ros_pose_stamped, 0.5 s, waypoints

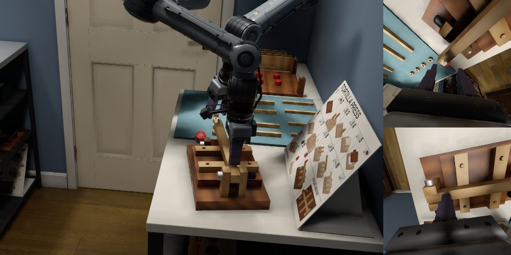R 592 -113 120, 0 0 -100, -89 45 1, 0. L 349 -6 139, -31 -5 -95, 7 -100 3, 48. Base. Camera 1439 -830 759, -74 50 -45, 54 84 5
right_pose: {position: {x: 0.5918, y: -0.1131, z: 0.1196}, orientation: {x: 0.526, y: -0.850, z: -0.002, w: 0.001}}
right_gripper: {position: 0.0000}
left_pose: {position: {x: 0.3493, y: -0.0056, z: 0.1389}, orientation: {x: 0.987, y: 0.031, z: -0.157, w: 0.018}}
left_gripper: {position: 0.0480}
base: {forward: 0.0000, left: 0.0000, turn_left: 0.000}

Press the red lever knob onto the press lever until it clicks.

right_pose: {position: {x: 0.5911, y: -0.1135, z: 0.1193}, orientation: {x: 0.526, y: -0.851, z: -0.002, w: 0.001}}
left_pose: {position: {x: 0.3250, y: -0.0249, z: 0.1204}, orientation: {x: 0.940, y: 0.299, z: -0.126, w: -0.104}}
base: {forward: -0.0001, left: -0.0001, turn_left: 0.000}
